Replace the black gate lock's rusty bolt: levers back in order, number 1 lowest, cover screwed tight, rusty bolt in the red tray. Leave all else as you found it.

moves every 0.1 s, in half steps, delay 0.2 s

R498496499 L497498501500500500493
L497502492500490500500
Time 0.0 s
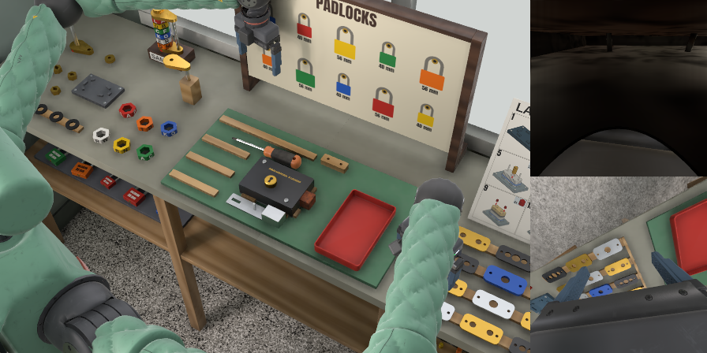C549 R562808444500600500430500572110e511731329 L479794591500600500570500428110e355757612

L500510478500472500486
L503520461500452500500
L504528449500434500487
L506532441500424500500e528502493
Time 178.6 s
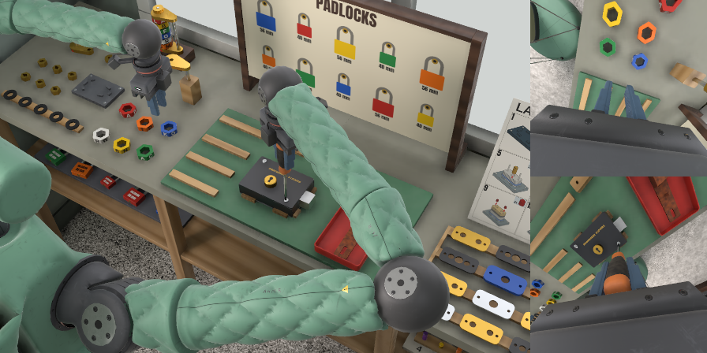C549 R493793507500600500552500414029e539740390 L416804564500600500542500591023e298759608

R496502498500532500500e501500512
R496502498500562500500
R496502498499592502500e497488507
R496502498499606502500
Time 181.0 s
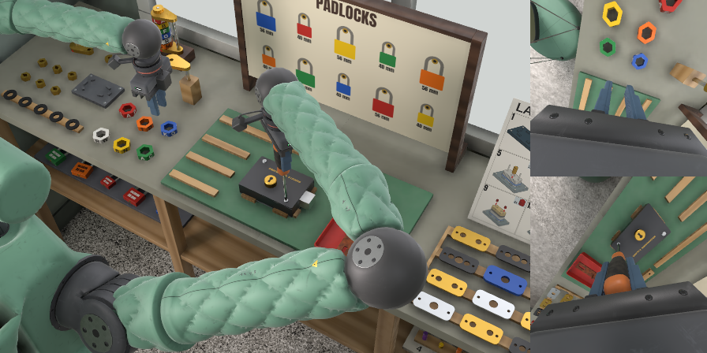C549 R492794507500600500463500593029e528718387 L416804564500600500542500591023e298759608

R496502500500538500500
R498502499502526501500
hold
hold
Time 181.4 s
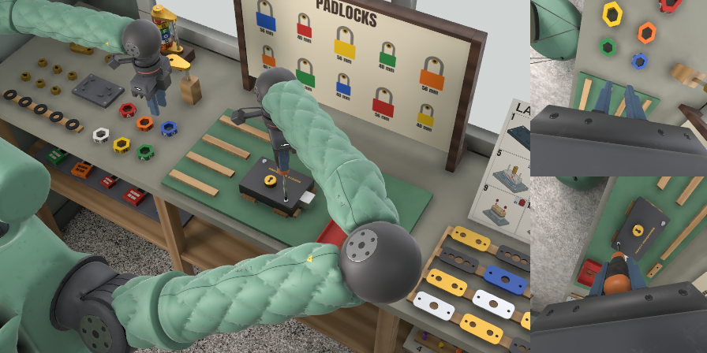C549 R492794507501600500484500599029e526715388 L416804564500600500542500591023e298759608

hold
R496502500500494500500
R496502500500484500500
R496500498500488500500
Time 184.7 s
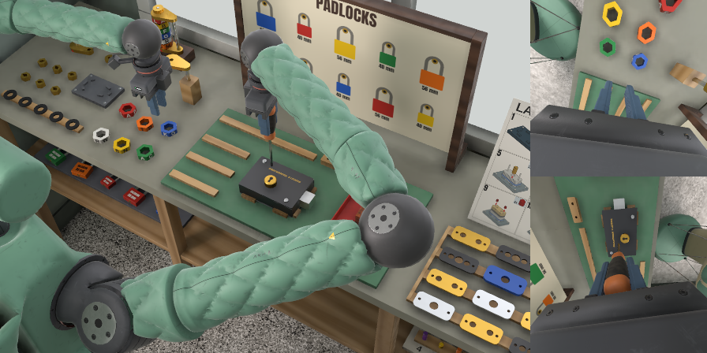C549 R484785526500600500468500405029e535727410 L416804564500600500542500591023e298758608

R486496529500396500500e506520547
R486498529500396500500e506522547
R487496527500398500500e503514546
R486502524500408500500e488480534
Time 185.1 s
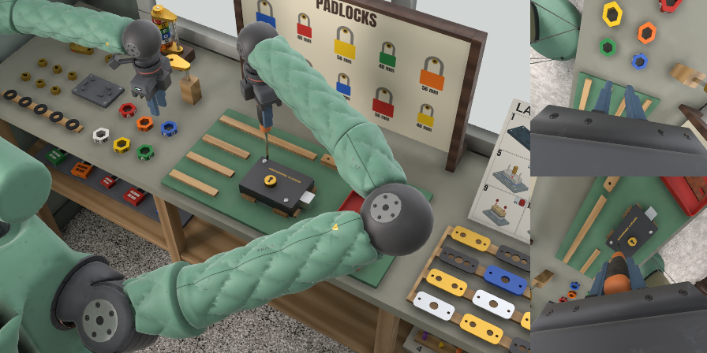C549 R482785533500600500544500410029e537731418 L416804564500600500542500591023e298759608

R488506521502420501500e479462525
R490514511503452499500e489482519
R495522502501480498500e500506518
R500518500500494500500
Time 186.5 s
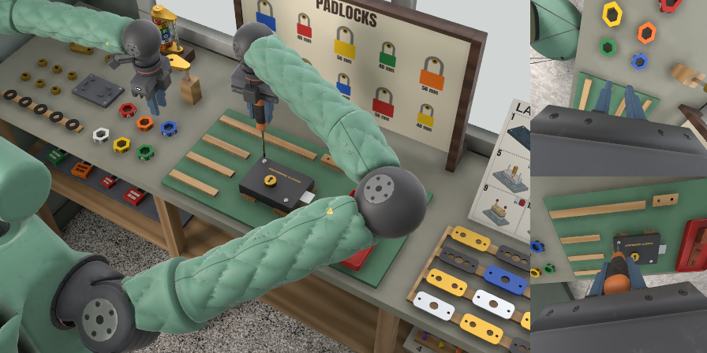C549 R480790538500600500591500458029e535728425 L416804564500600499542500591023e298758608

R499502497500552500500
R499502497500564500500
R499502497500566500500e493490510
R497504496500558500500
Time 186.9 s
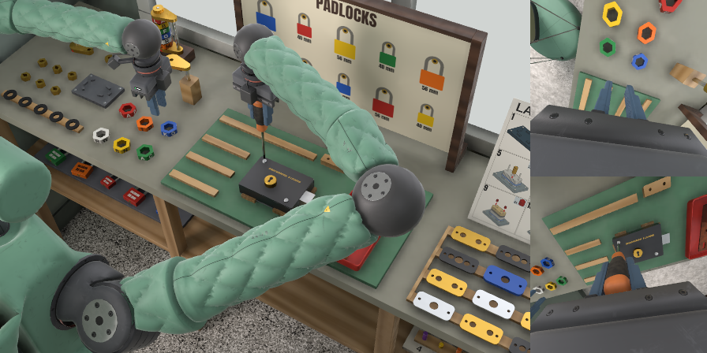C549 R480791538500600500575500433029e534726424 L416804564500600499542500591023e298758608

R498506499500540500500
R498506499500524500500
R498506499
R496504498501506498500
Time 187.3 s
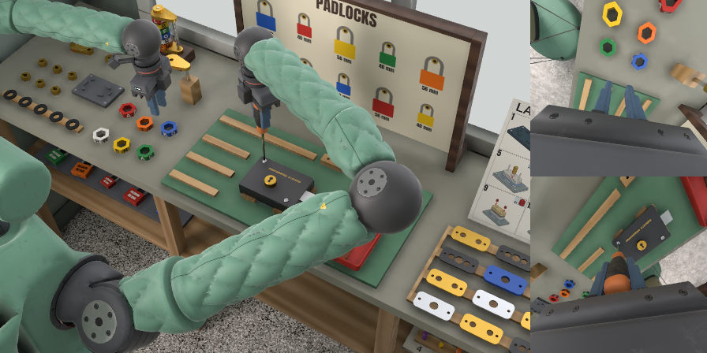C549 R480792538500600500547500412029e532723423 L416804564500600499542500591023e298758608

R497502496500524500500
R499502497500550500500e495494511
R499502497500578500500
R497502496500600500500
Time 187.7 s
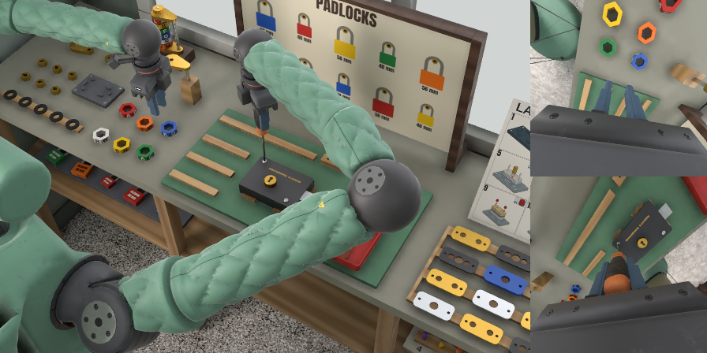C549 R480793538500600500531500405029e532722423 L416804564500600500542500591023e298758608

R496502498498608499500e477466511
R496502498498610499500
R496502498500610500500
R497502496500610500500
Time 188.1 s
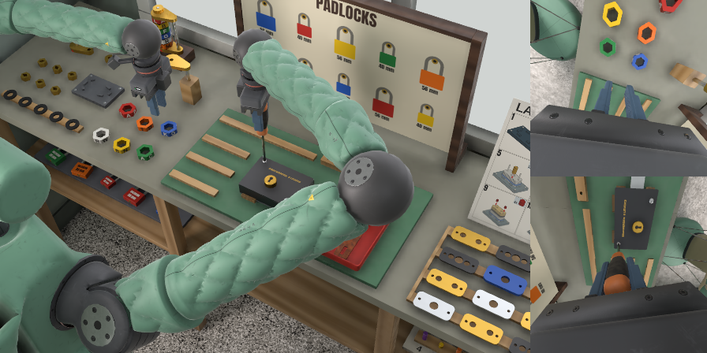C549 R480793537500600500461500408029e528715422 L416804564500600500542500591023e298759608

R496502498500610500500e472462513
R496502498500610500500
R496502498499610502500
R496502498500610500500
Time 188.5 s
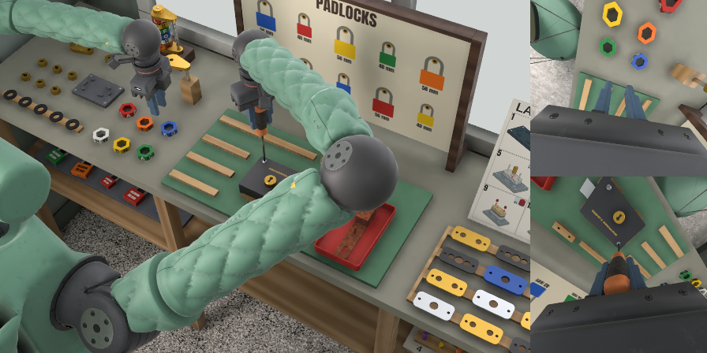C549 R480793537501600500406501466029e521706422 L416804564500600500542500591023e298759608

R496502500500610500500
R496502500500610500500
R497502501500610500500e465468523
R498502499500608500500e491492520
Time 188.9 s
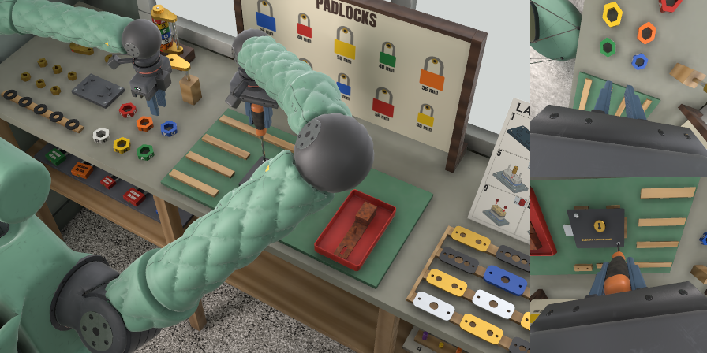C549 R479793538501600500411500546029e512694423 L416804564500600499542500591023e298759608

R498502499501610503500e503506517
R498502499501608503500e506508516
R498502499502608501500e507510517
R498502499502610501500e510510516
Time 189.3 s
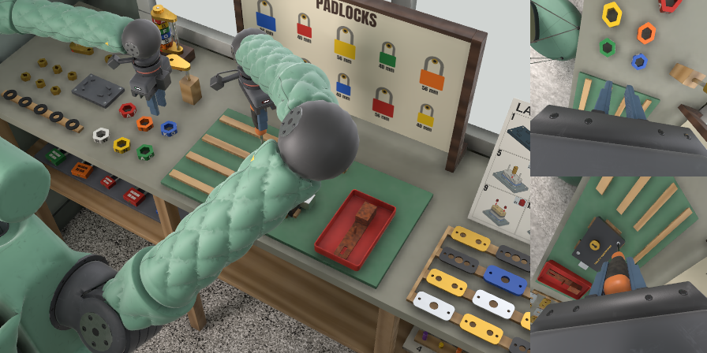C549 R479793538501600500472500596029e506689424 L416804564500600499542501591023e298759608

R500502500501610503500e508510515
R500502500501608503500e510514516
R498502499500588500500e527530513
R498502499500568500500e543546512
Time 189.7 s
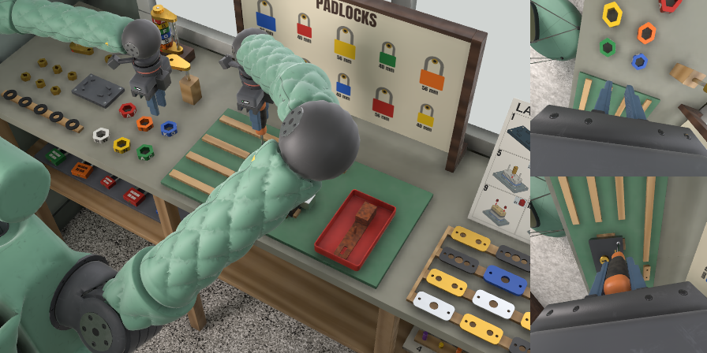C549 R480793538500600500551500586029e506689424 L416804564500600499542500591023e298758608

R501502498501538503500
Re519522511
hold
R496502498
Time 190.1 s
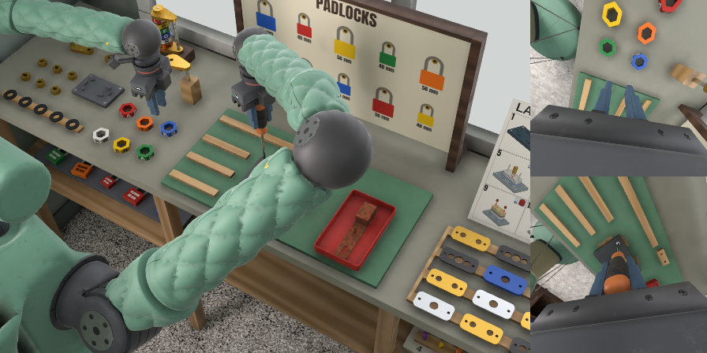C549 R480793538500600499581500559029e511694424 L416804564500600499542501591023e298759608

R496502498500498500500
R498500499500492500500e518520513
R499496497502486501500e529532509
R499492497501488503500e530534507
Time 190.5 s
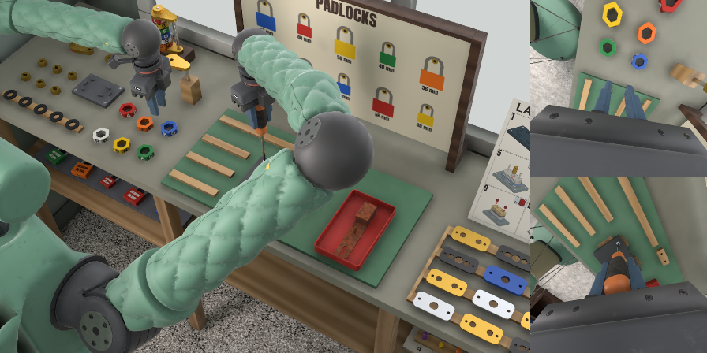C549 R479793538501600499581500559029e512695424 L416804564500600499542500591023e298759608

R499488497502490501500e523528508
R499488497500470500500e524532509
R496492498500442500500e527536513
R496496498500414500500e533544515
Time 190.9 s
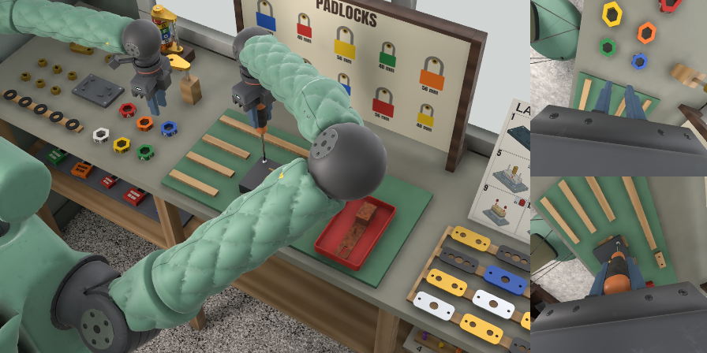C549 R480792538500600500574500567029e517700423 L416804564500600499542501591023e298759608

R496496498500396500500
R497498496500386500500e537554515
R499498497499386502500
R499498497500384500500e532552517
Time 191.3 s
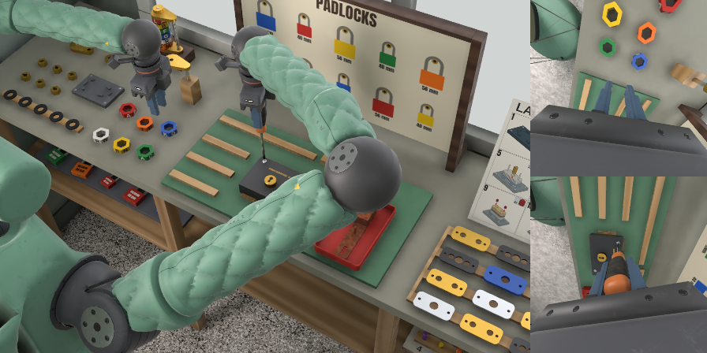C549 R479792538500600500526500597029e523707423 L416804564500600499542500591023e298758608

R497496496500386500500
R497498496500392500500
R496498498500400500500
R498496499500400500500
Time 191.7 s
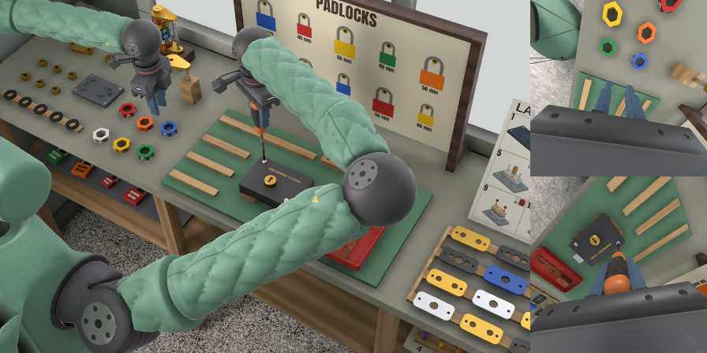C549 R479792538500600500437500577029e529717423 L416804564500600500542500591023e298758608

R499496497500392500500
R499498497500388500500e519540516
R499498497500386500500
R499498497500384500500e518542518
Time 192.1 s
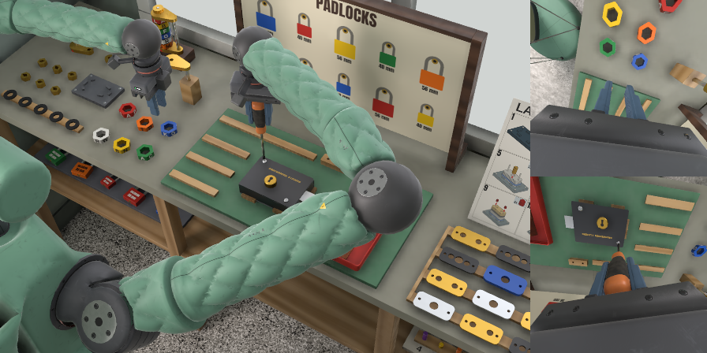C549 R479792537500600500401500510029e532723423 L416804564500600499542500591023e298758608

R499496497501386498500
R498498499501384498500e516538518
R498496499500384500500
R500496500500388500500e512536517
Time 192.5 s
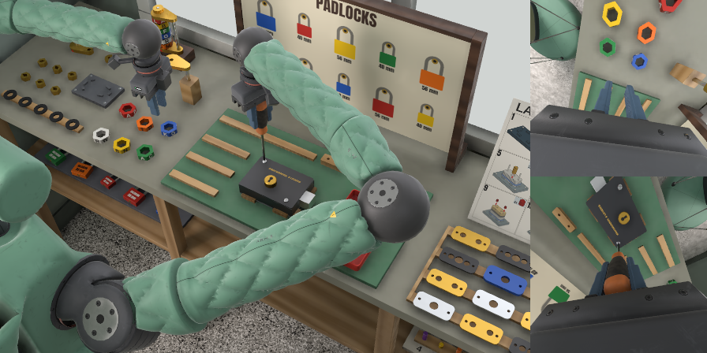C549 R480792537500600500427500431029e536731424 L416804564500600499542500591023e298758608

R500496500500390500500
R500498500500390500500e511536519
R498496499500392500500
R498498499500402500500
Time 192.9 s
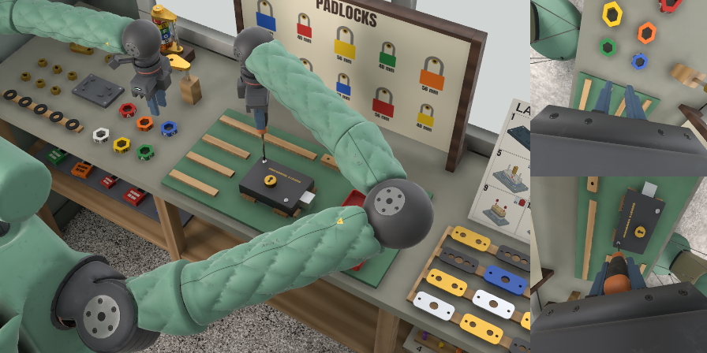C549 R480792537500600500503500400029e539737426 L416804564500600499542500591023e298759608

R497498501501428498500e496492509
R497500501501456498500
R496502498500480500500
R498506499
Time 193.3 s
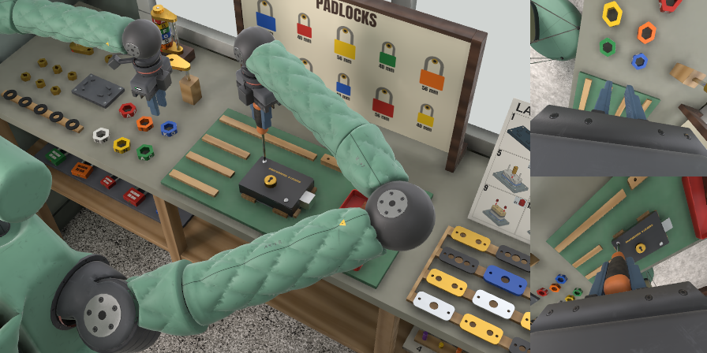C549 R480792538500600500562500421029e540740426 L416804564500600499542500591023e298758608

R498506499
R498504499500510500500
R497502496500528500500
R497502496500554500500
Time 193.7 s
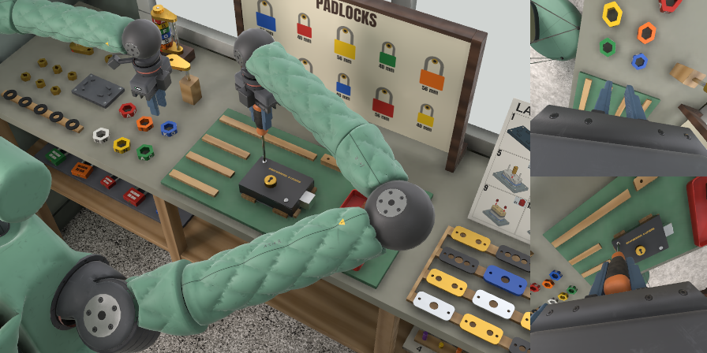C549 R480793538500600500565500424029e540739426 L416804564500600499542500591023e298758608

R496502498500584500500e492484507
R496502498497602501500
R498502499499608502500e490480506
R497502496500612500500
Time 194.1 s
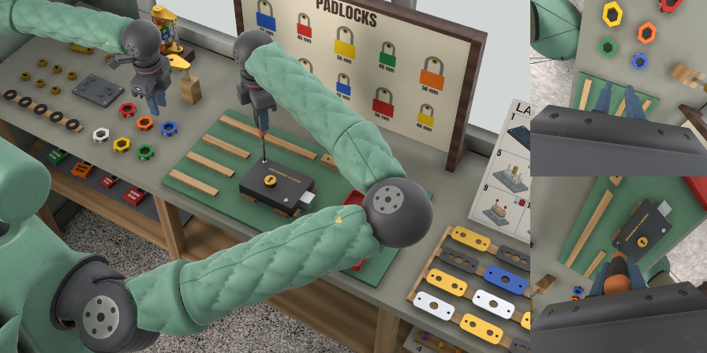C549 R480794538501600500523500403029e538736426 L416804564500600500542500591023e298759608

R497502496500612500500e488478506
R496502498500610500500
R496502498500608500500e487474509
R496502498500608500500
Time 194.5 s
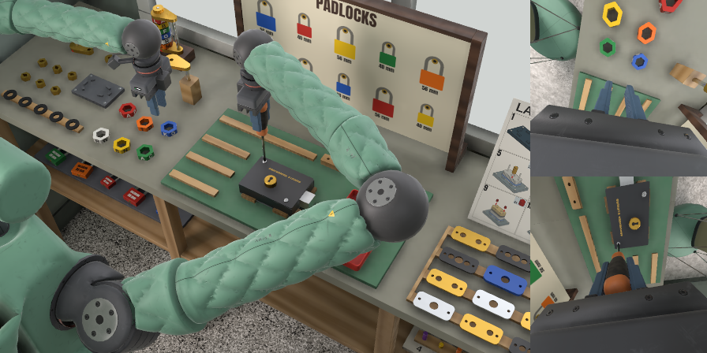C549 R480794537500600500445500417029e536730424 L416804564500600499542500591023e298759608

R496502498500608500500e485472508
R496502500500612500500
R496502500500612500500e480470510
R496502500500610500500
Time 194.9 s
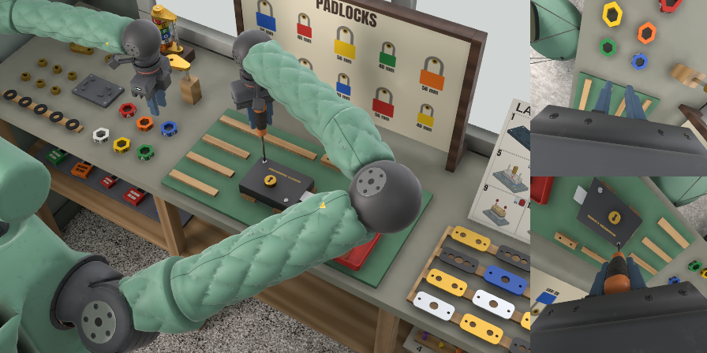C549 R480794537500600500402500482029e532723424 L416804564500600499542500591023e298758608

R498502499500610500500e480468510
R498502499502610501500
R498502499502608501500
R497502501500610500500e470460512
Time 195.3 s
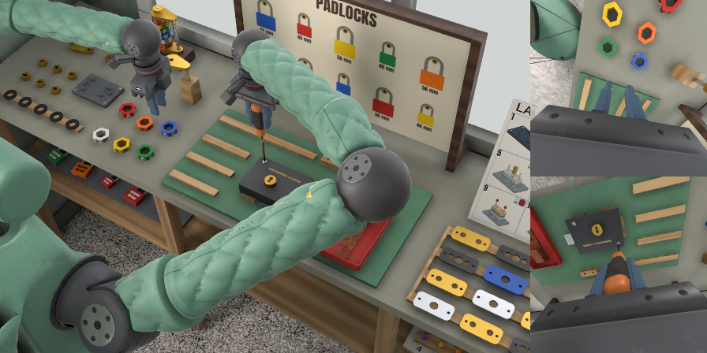C549 R479794538501600500419501559029e527714423 L416804564500600499542500591023e298759608

R497502501500608500500
R497502501500612500500
R498502499500612500500e462456515
R500502500500602500500e481478513
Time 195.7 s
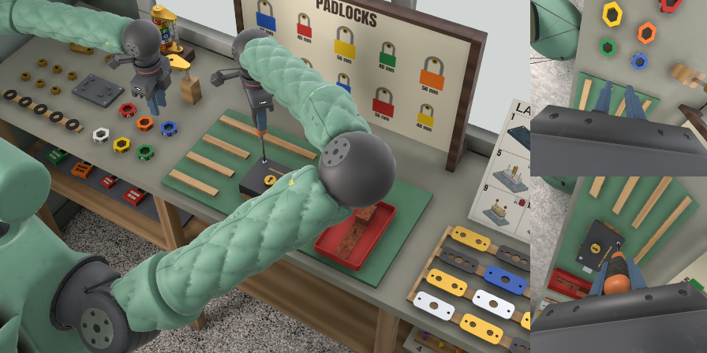C549 R479794538500600500486500599029e521705423 L416804564500600499542501591023e298759608

R501502498502584501500e514518513
R501502498502560501500e531538510
R499502497502530501500
R499502497
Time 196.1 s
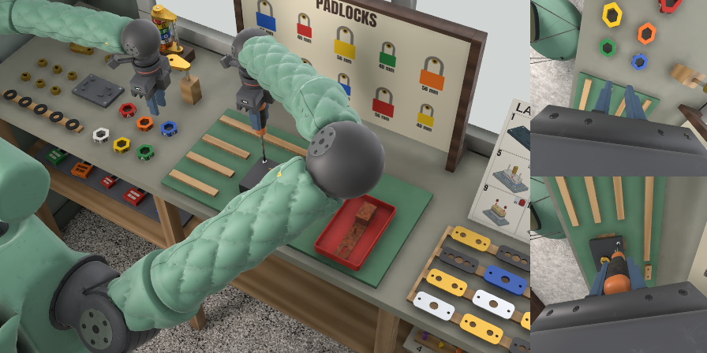C549 R479794538501600500549500587029e516700423 L416804564500600499542500591023e298759608

hold
R498502499500506500500
hold
hold
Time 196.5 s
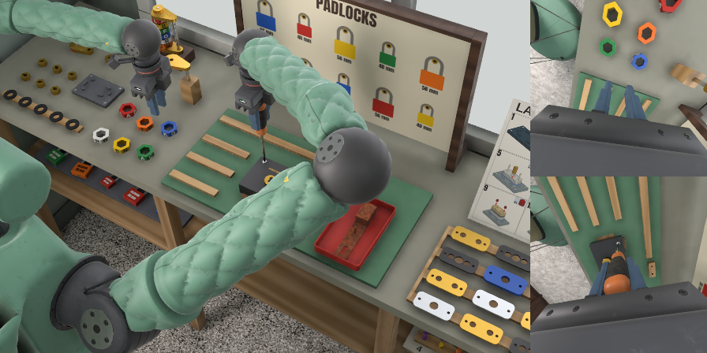C549 R479794538500600500555500584029e519703423 L416804564500600500542500591023e298759608

R499502497500522500500
R499502497502542501500e492492512
R499502497500550500500
R498502499500548500500
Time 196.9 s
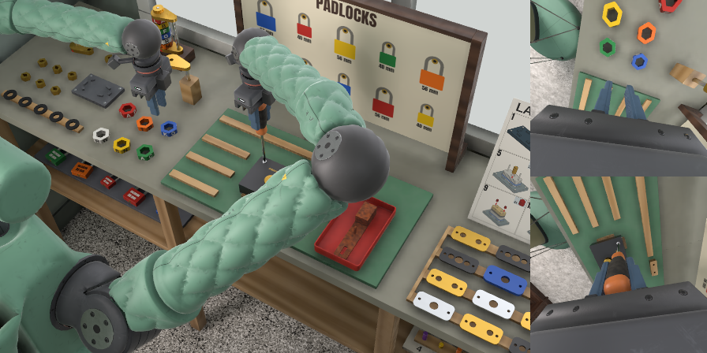C549 R480794538500600500563500578029e518702423 L416804564500600499542500591023e298759608

R498502499500532500500
hold
hold
hold
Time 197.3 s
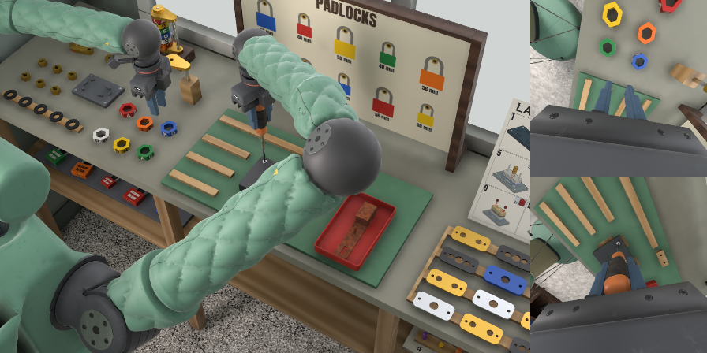C549 R480794538500600500579500561029e515698423 L416804564500600499542500591023e298759608

R499502497500494500500
R499502497500484500500
R499500497
R499498497500494500500
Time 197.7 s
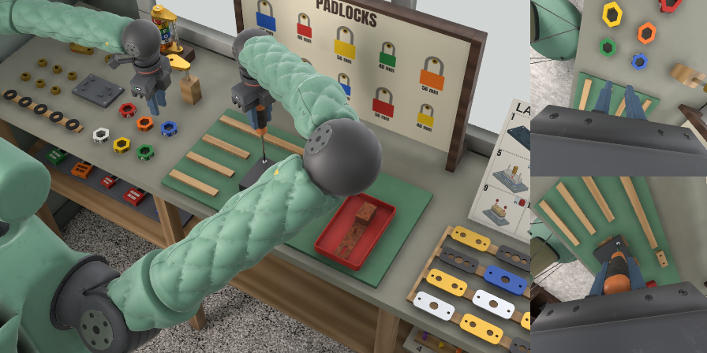C549 R480794538500600500577500564029e515698423 L416804564500600499542500591023e298759608

R498494499
R498492499e507510512
R499490497
R497490496
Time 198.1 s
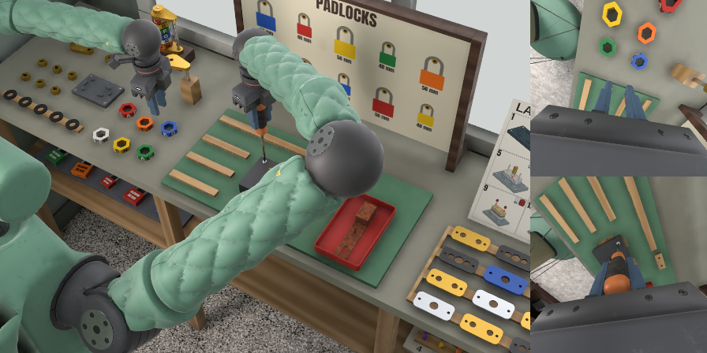C549 R480793538500600499574500567029e516699423 L416804564500600499542500591023e298759608

hold
R498494499
hold
hold
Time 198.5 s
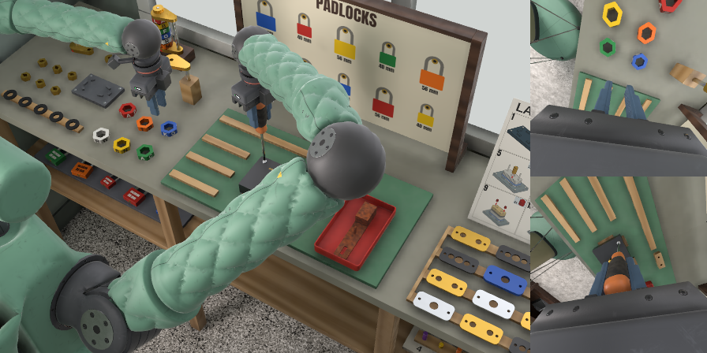C549 R479792538500600500574500567029e516699423 L416804564500600500542500591023e298758608

hold
hold
hold
R499498497
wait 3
R498482499
R498464499
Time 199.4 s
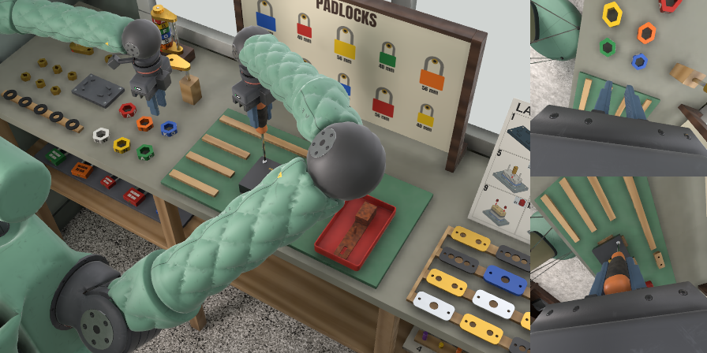C549 R480792538500600500574500567029e516699423 L416804564500600499542500591023e298759608

R496442498503492504500
R496434500506482507500
R493458506511460514500e536542489
R491492509517440519500e560574491 L502496496501500498503
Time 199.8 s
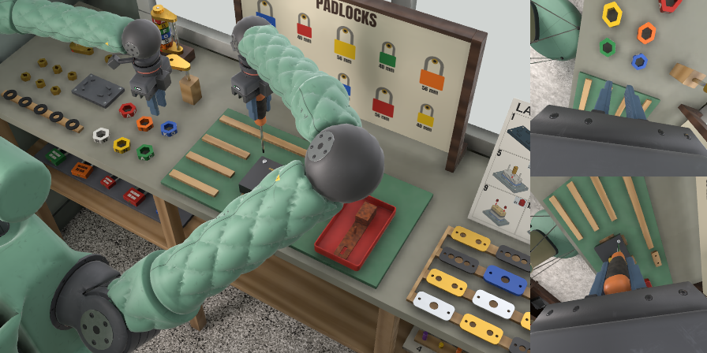C549 R479784538499600501571500570029e515698420 L416804564500600499542500591023e298759608

R491514509525430523500e569592491 L515490496496500494500
R489520508530430521500e564592491 L532480493493502488506
R488520507533430518500e558592490 L553466487486506478500
R487520509535432514500e550590493 L568454483483508470507
